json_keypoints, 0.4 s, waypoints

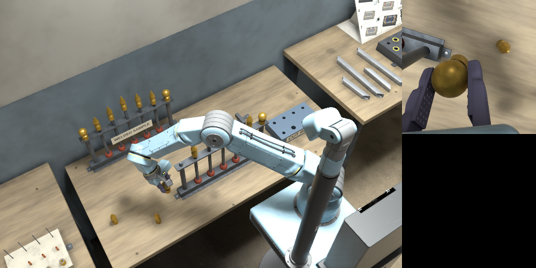R 426 443 185, -33 -18 -93, -48 88 0, 35. Base. Camera -380 672 1562, 55 -28 -79, -52 -85 -6
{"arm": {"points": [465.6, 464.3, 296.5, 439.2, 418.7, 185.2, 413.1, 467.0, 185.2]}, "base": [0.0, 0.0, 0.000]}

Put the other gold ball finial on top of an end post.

{"arm": {"points": [508.3, 422.9, 369.4, 474.0, 391.6, 258.3, 464.1, 409.1, 258.2]}, "base": [0.0, -0.1, 0.000]}
